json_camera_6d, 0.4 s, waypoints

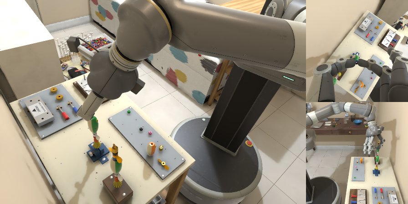R -149 1 525, -53 47 71, 28 -69 67, 4, tips 0 -16 158, 30 95 176, 0 12 160, -30 95 176. Base. Camera 623, 9 -70 -71
{"arm": {"position": [-0.149, 0.001, 0.525], "rotation": [-0.801, -0.551, -0.235, 0.281, -0.692, 0.666], "gripper": 0.004, "thumb": [0.000, -0.016, 0.158], "index": [0.030, 0.095, 0.176], "middle": [0.000, 0.012, 0.160], "ring": [-0.030, 0.095, 0.176]}, "base": [0.000, 0.000, 0.000]}

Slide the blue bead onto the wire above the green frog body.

{"arm": {"position": [-0.161, 0.003, 0.530], "rotation": [-0.801, -0.551, -0.235, 0.280, -0.691, 0.666], "gripper": 0.000, "thumb": [0.000, -0.011, 0.155], "index": [0.030, 0.095, 0.176], "middle": [0.000, 0.005, 0.156], "ring": [-0.030, 0.094, 0.177]}, "base": [0.000, 0.000, 0.000]}
